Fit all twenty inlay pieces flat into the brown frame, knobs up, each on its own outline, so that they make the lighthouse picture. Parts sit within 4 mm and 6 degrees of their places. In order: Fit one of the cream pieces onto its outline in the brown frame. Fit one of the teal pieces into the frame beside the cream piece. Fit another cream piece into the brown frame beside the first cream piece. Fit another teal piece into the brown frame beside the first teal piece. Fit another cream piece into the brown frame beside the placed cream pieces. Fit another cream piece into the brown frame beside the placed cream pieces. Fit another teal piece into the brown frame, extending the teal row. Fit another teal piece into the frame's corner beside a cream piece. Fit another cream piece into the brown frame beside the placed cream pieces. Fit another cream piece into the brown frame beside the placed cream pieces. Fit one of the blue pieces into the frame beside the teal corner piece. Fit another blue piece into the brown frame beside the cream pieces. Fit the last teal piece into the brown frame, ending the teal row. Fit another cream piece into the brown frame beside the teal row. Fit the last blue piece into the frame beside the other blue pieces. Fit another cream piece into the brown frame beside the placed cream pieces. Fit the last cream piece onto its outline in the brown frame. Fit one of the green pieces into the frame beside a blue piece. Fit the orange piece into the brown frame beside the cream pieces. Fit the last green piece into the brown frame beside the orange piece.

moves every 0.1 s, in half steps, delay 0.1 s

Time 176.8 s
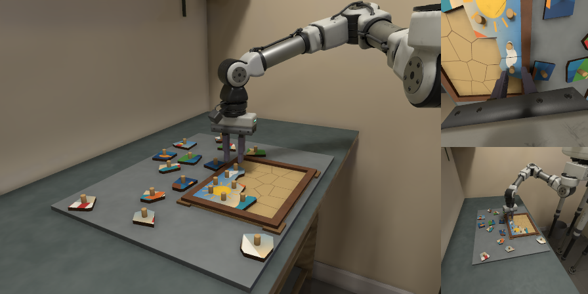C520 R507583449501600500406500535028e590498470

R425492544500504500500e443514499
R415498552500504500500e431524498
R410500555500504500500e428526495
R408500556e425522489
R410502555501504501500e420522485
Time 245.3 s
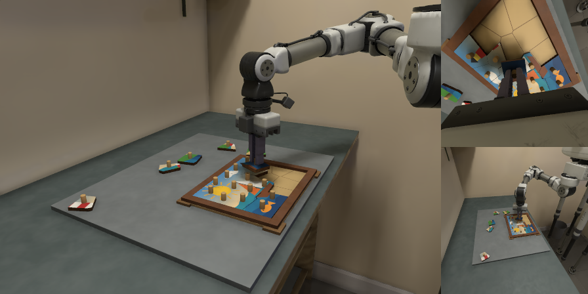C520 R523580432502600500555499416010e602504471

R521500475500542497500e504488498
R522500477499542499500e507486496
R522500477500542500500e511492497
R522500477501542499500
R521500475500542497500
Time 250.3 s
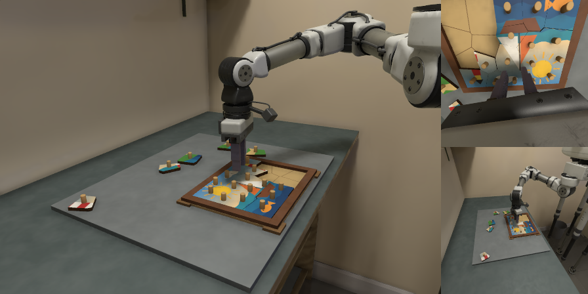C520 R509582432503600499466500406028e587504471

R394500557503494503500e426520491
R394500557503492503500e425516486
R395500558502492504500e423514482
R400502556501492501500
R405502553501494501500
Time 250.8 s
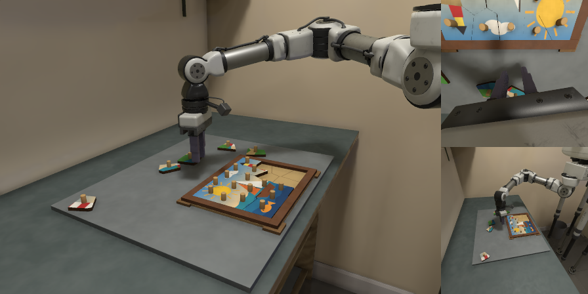C520 R480582447502600500472500404028e564509467

R419504545503494503500
R437508534503494503500e449514479
R458512524501494501500e466510484
R475514515e477508489
R489514506
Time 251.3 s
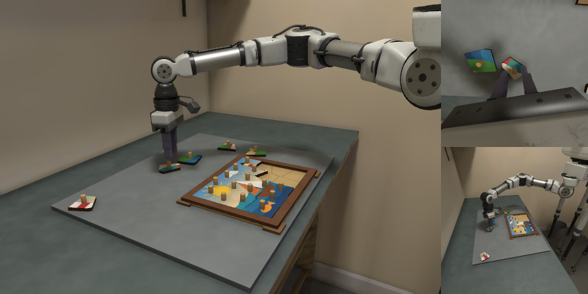C520 R464583456501600500477501403028e553512463

R496510502
R500506500
hold
hold
hold
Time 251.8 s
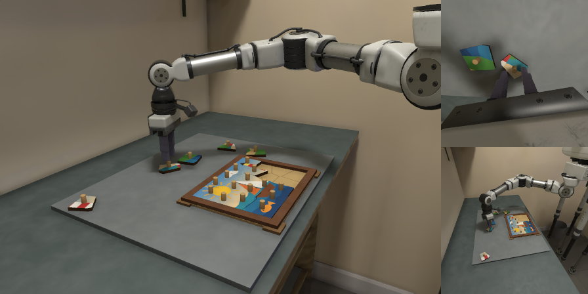C520 R463586457501600501477501403028e552514462

R500510500
R500520500
R500528500
R499528501501500501472
R500520500
R500512500
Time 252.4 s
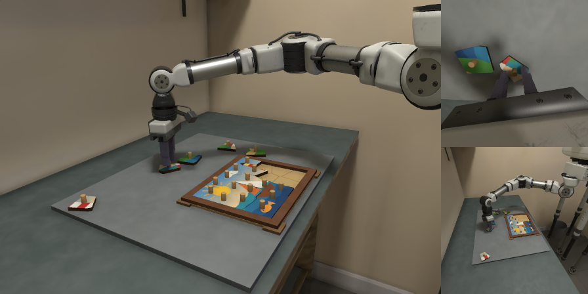C520 R462590457500600501477501403028e552516462

hold
hold
hold
hold
hold
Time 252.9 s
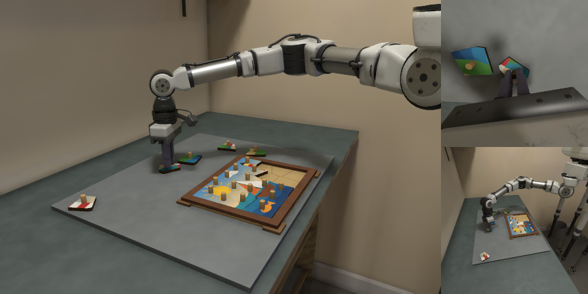C520 R462592457500600501477501403010e552517462

hold
R500488500
R500474500
R503458500
R507450498499498499500e507468501
R520454494499494499500
R535464489500488500500
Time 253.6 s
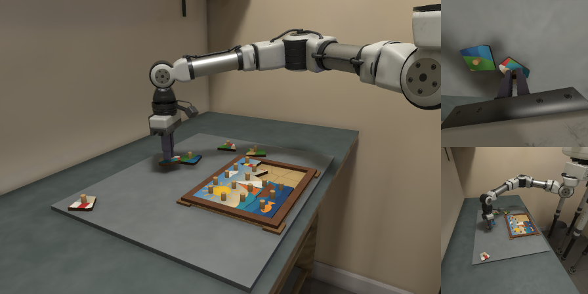C520 R463585457500600501478501403010e553513463

R560480483500486500500
R581492478500484500500e573484528
R595500472499484499500e584484527
R600500470499484499500e586484523
R601500469499484499500e587486519
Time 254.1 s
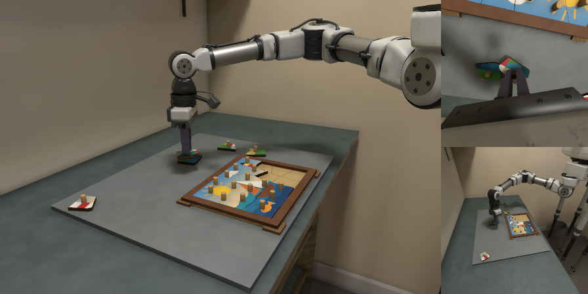C520 R479580452500600501489501401010e567508468

R602500470499482499500e588488515
R602502470499482499500e589486510
R601502472499484499500
R600500470500484500500
R600500470500484500500
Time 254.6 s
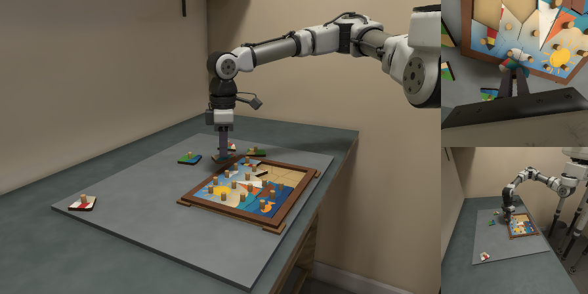C520 R504580445500600501504501400010e589504472

R595500472499484499500e586490493
R587502475499484499500e576490489
R570506481499484499500e561492488
R552512486500486500500
R531518491500490500500
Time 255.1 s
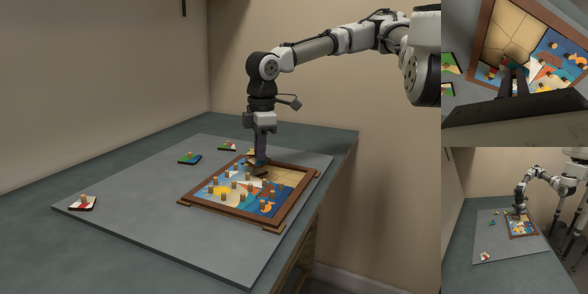C520 R528581439500600500519500402010e612503470

R515522495500494500500
R504522498
R500522500
R500516500
R500512500
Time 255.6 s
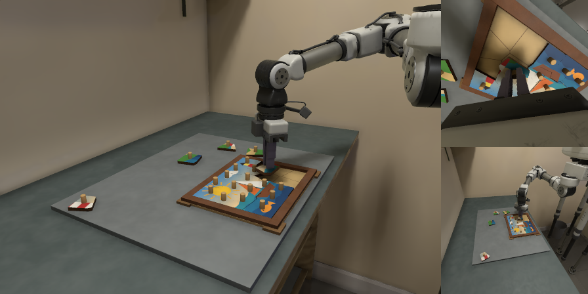C520 R531586438500600500523500403010e613506470

hold
hold
hold
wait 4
R500502500
R500506500
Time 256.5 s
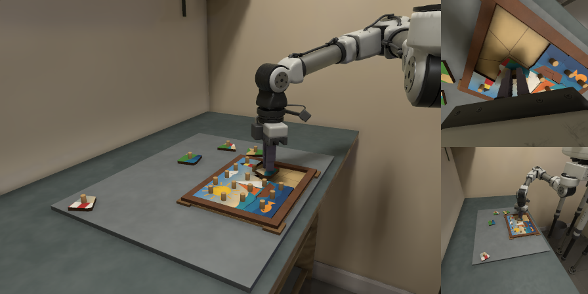C520 R531587438500600500523500403010e613506470

R500510500
R499514501
R497514500
R497510500
R499506499
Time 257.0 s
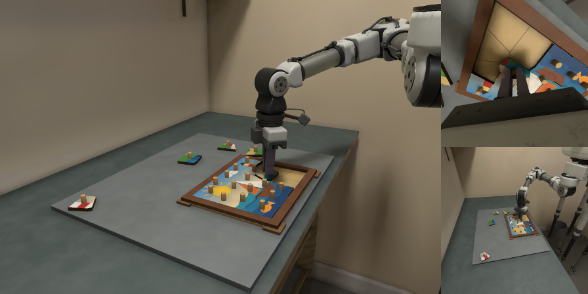C520 R530590438500600500523500403010e612508470

R500504500
R500504500
hold
hold
R500500500500500500518
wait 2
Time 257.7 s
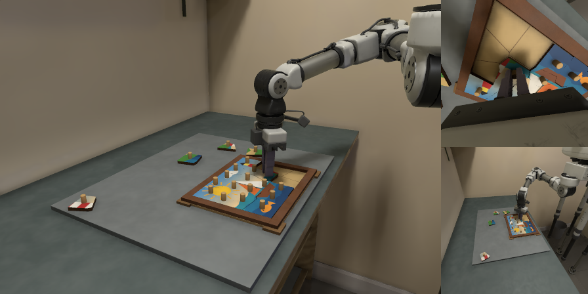C520 R530590438500600500523500403010e612508471

hold
hold
hold
R500496500
R500488500
R497478500
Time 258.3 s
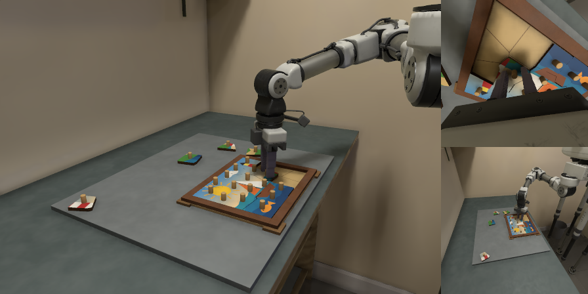C520 R530589438500600500523500403028e612508470

R494468497500498500500e497478497
R481466493e483478500
R459470488500496500500e456484505
R433482483500496500500e422496509
R410492478499494499500e397504510
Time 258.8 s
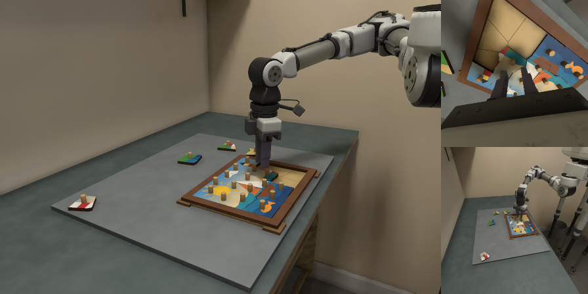C520 R525583436500600500524501403028e608504471

R396498473
R390500470500496500500
R390500470501494501500
R392500472501494501500e391512485
R392500472499494501500e395508477
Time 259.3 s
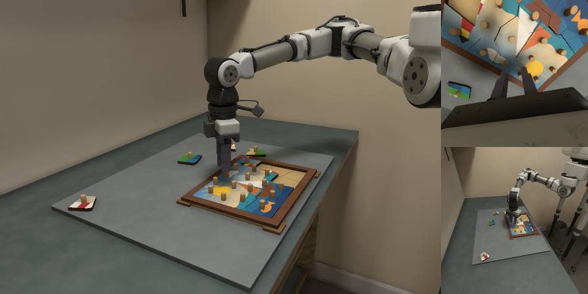C520 R496582428500600500529500404028e575507470

R390500470
R389500472501496501500
R390500470501494501500
R392500472e404512453
R392500472499496501500e407512447
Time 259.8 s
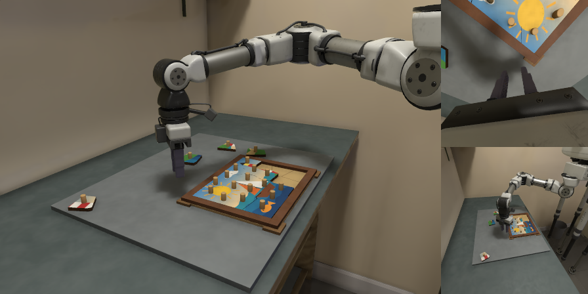C520 R472582422501600500533500406028e554510463

R390500473500494503500e408510440
R390500473501494501500e413516434
R390500473501494501500e412514425
R392500472
R395500475500496503500
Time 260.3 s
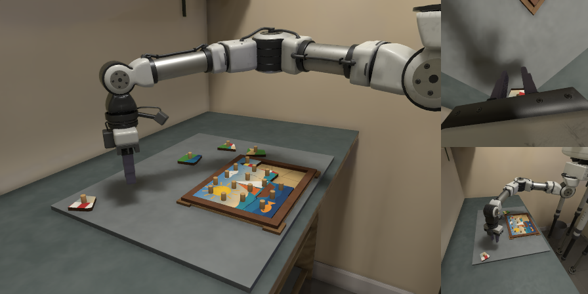C520 R444582414501600500537500407028e531513447

R402500476500494503500
R415504480501494501500
R432508485501494501500
R453512491
R474514498
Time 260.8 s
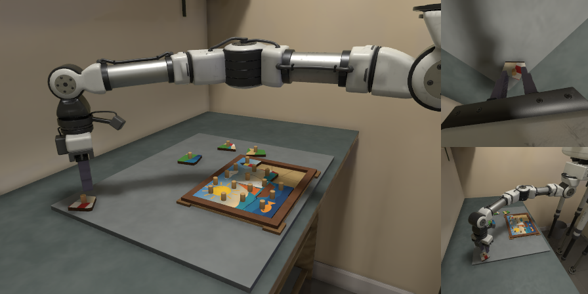C520 R422584408501600500542500409028e512519420

R489512500
R497508500
R499506499
hold
hold
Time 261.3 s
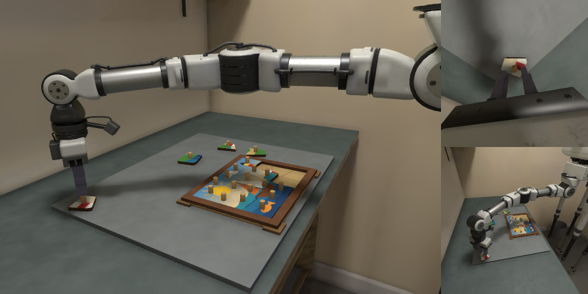C520 R421586408500600501541501409028e511520418

hold
R501510501
R501520501
R500528500
R497526500500500500472
R500520500
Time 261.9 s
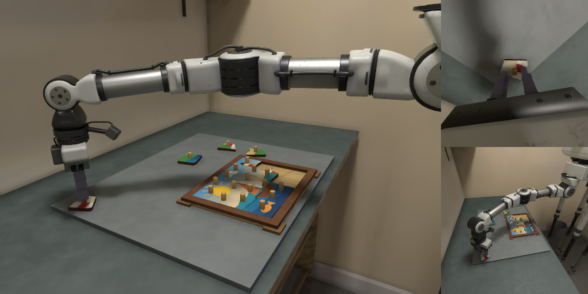C520 R421590408500600500541500409028e511523418

hold
R501504501
hold
hold
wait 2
R500488500
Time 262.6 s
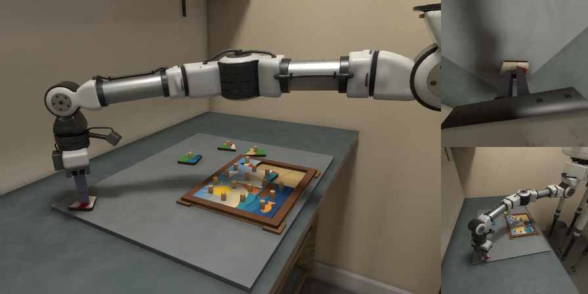C520 R421591408500600501541501409010e511524418

R500474500e500478503
R500456500
R504448501
R520452508500502500500
R539464517500506500500
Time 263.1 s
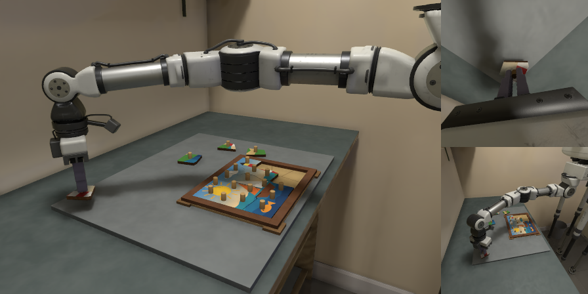C520 R422583408500600501541501409010e511519419

R567480531500508500500
R592492537499508499500e574476608
R607498544499508499500
R613500544499508499500
R614500545499508499500
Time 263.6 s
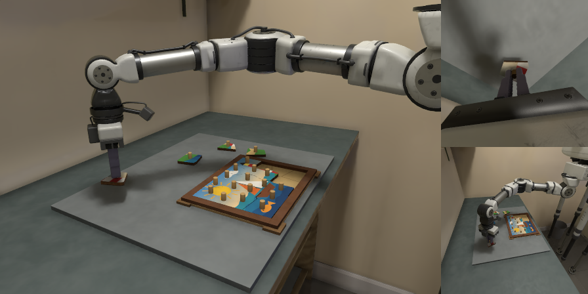C520 R444579418499600501535501406010e531512447

R613500546499510499500e597482578
R613500546499510499500e598480568
R612500545500510497500e601482560
R614502545500508497500e606486554
R613502546499508499500e606488545
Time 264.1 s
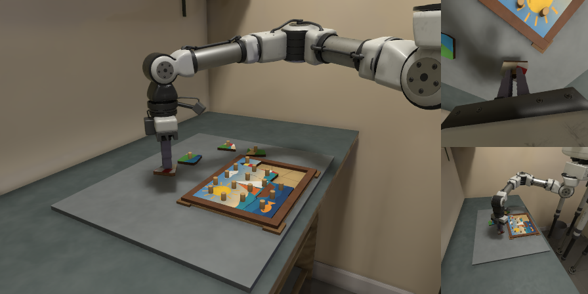C520 R470579428500600501528501404010e551509461

R613500546500508500500
R612500545500508500500
R612500545501510499500e615488524
R612500545499510499500e618486515
R613500546499508499500e618488507
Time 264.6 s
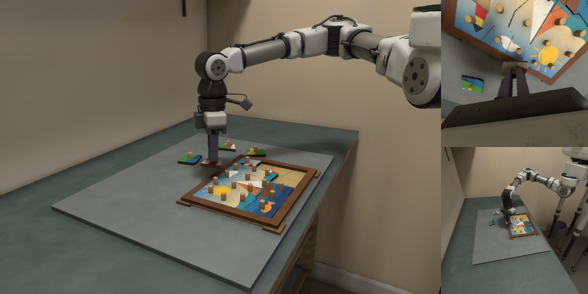C520 R500579441499600501520501402010e585505471

R612500545499508499500e619492500
R604500544501510499500e614492493
R596502538501510499500e606496487
R577506532499508499500e583496485
R557512524499506499500
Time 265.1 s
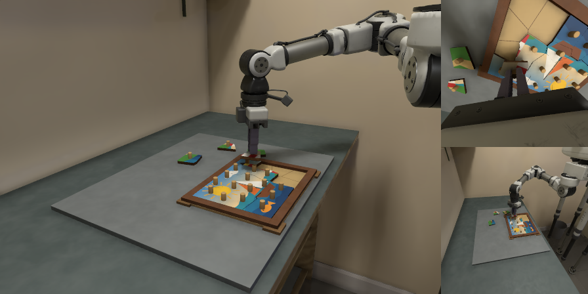C520 R524580450500600501513501401010e608504470

R536518515500504500500
R519522507500504500500
R506522503
R500520503
R499516501
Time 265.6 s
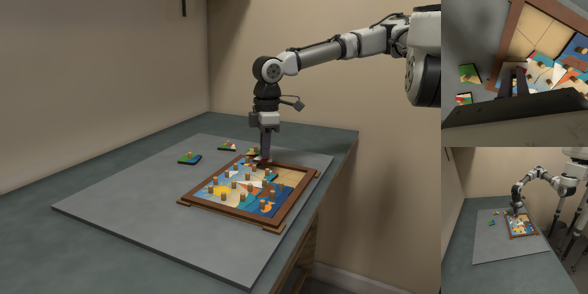C520 R530584453500600500509500400010e618506469

R500512500
hold
hold
hold
R500504500
R500508500
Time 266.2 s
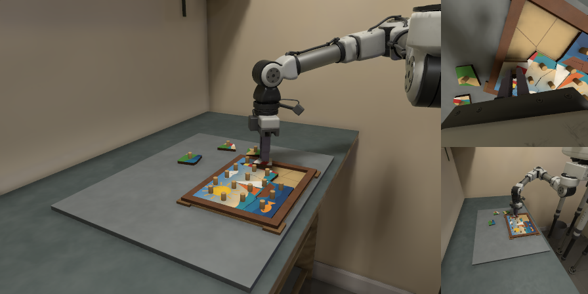C520 R530586453500600500509500400010e617507469

R500512500
R500512500
R499512499
R499510499
R499508499
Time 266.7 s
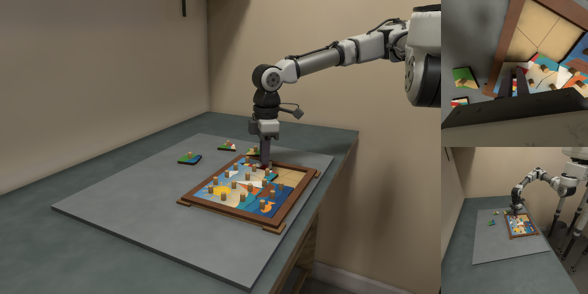C520 R530589453500600500509500400010e617509469

R500506500
hold
hold
R499500501501500499518
hold
R500500500500500500500
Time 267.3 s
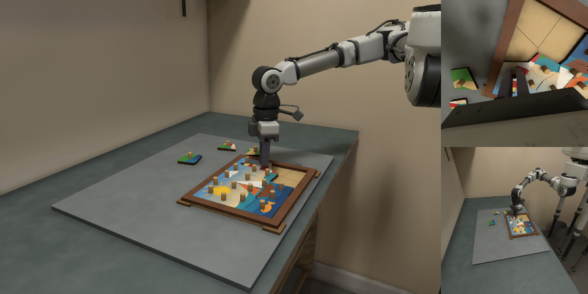C520 R530590453500600500509500400010e616509470

hold
hold
hold
hold
R500492500
R500484500
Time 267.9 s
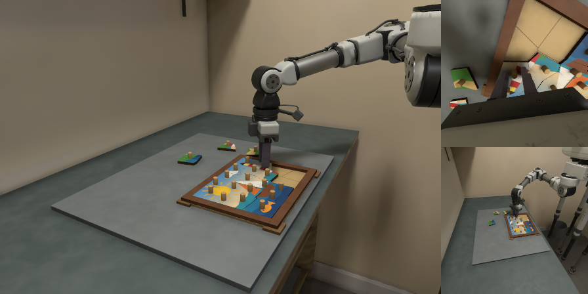C520 R530590453500600500509500400028e616509470

R496472502
R490468505e493478499
R471468511500498500500
R450476518500496500500
R423488529500494500500
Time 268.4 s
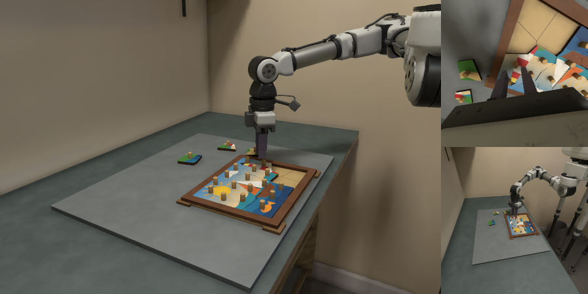C520 R524583455500600500511500401028e612506470

R405496536e407508514
R395500538500496500500e401510511
R394500540501496501500e401510505
R394500540501494501500e398514500
R395500541e401514494
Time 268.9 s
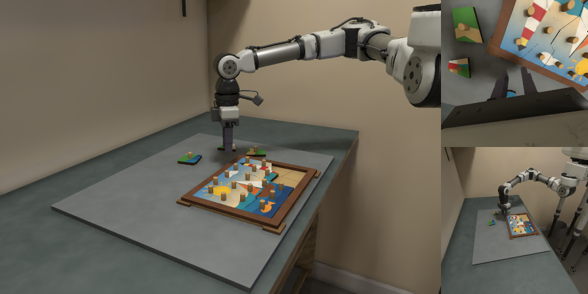C520 R502582463500600500514500401028e593508472

R398500538500496500500e405518490
R408502536501496501500e413518487
R426506529501494501500e426512485
R445512523
R466512512
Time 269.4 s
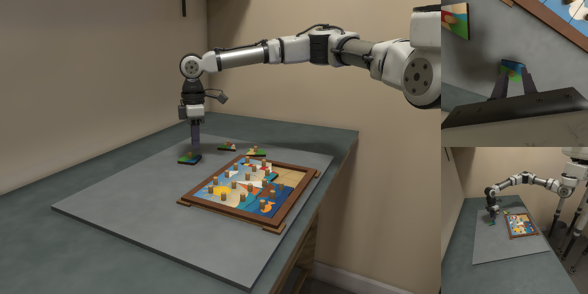C520 R478583472501600500519500402028e568512469

R483514506501498501500
R494512503
R499508501
R499504501
hold
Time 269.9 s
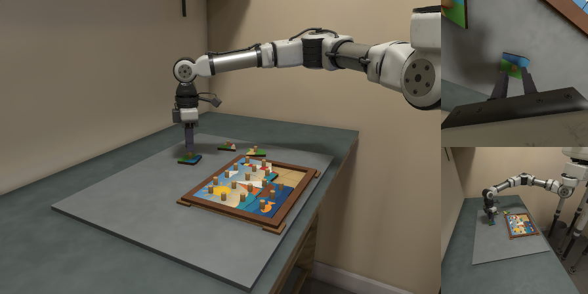C520 R476585473500600501520501402028e566514468

hold
hold
R500510500
R500520500
R500528500
R500528500500500500472
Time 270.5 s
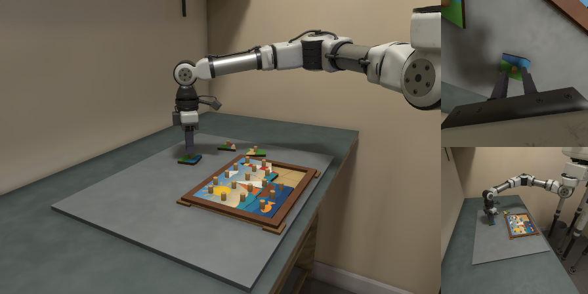C520 R476589473500600501520501402028e566516468

R500520500
R501510501
hold
hold
hold
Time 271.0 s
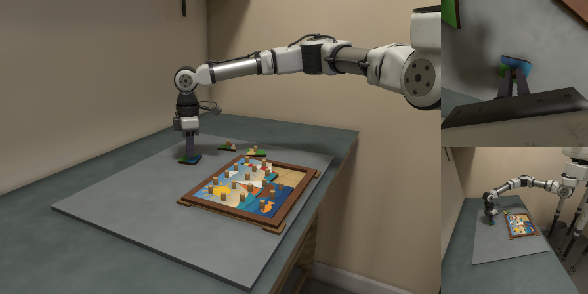C520 R476592473500600501520501402010e566518468

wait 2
R499488499
R499474499
R501456499500502500500e503472500
R504448498500504500500e506466500
R511452494500514500500
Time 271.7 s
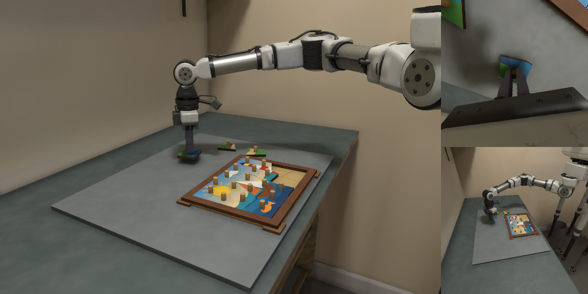C520 R476586473500600501519501402010e566515468

R519464485499526499500
R533480476499536499500
R544492471500540500500
R551500466500540500500e551482510
R554500463499540501500
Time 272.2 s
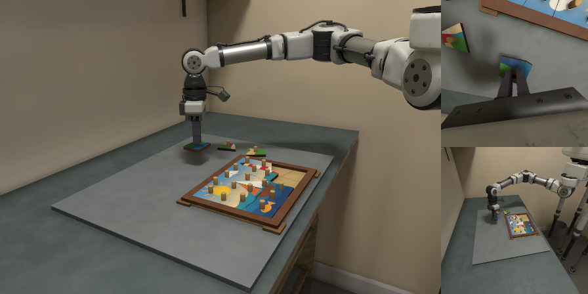C520 R484579468500600501493501400010e572510470

R554500463497540500500
R554500463499540499500
R556500465499540499500e547484503
R557500463500542500500e548482502
R557500463500542500500e547482500
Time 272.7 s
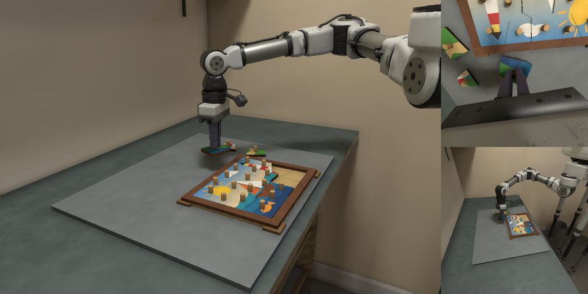C520 R498579459500600501459501409010e585506471

R554500463499540499500e542484499
R554502463499540499500
R554500463499540499500
R554498463500540500500
R554500463500542500500
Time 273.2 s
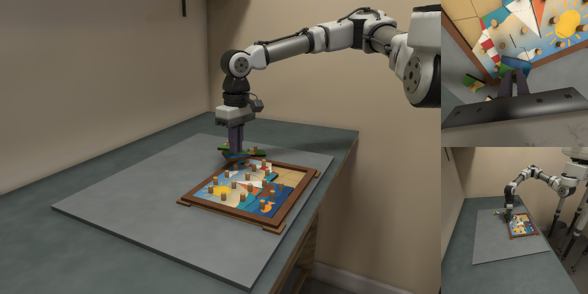C520 R511579450500600500430501428010e596502471

R554502463500542500500e542484493
R556500465500540500500e542480490
R556500465499540499500e542482490
R554500463499540499500e544488492
R554500463500540500500e541488489
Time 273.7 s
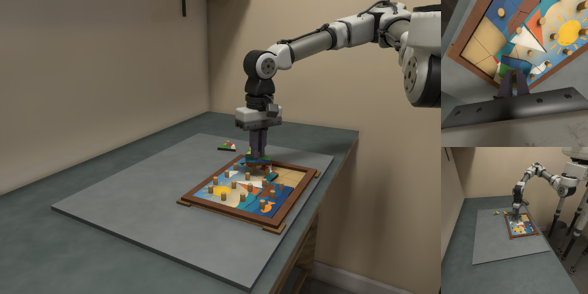C520 R525579440500600500410500457010e607498469

R554500463500540500500e542486488
R551500466500542500500e539486488
R546502469499542499500e535488489
R538506475500538500500e528492491
R529512481500534500500e520498494
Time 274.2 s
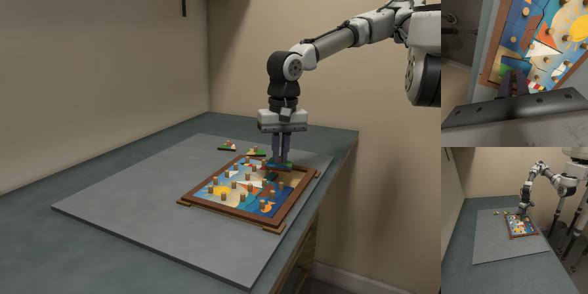C520 R538580432500600500400500492010e617495466

R517516488500526500500e511504500
R508520494499516499500e500508503
R503522497e497510506
R500522500e494510506
R500518500
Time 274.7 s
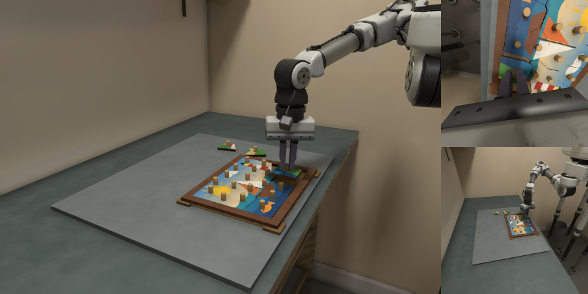C520 R541585430501600500400501507010e619496466

R499512501501500501500
hold
hold
hold
R500504500
R499508499
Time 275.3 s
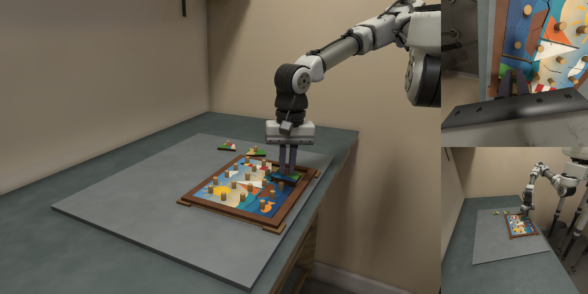C520 R541586430500600501400500507010e618497467

R499512499
R500512500
R500512500
R499510499
R499508499
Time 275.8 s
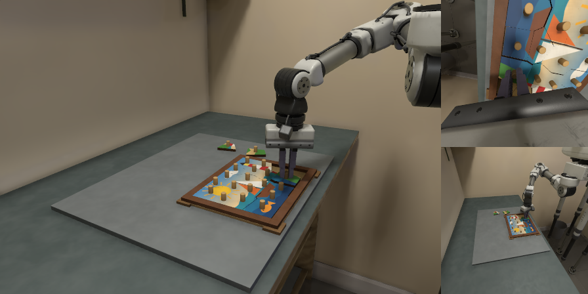C520 R541589430500600501400500507010e617499468

hold
R501502499
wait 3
R500500500500500500518
hold
hold
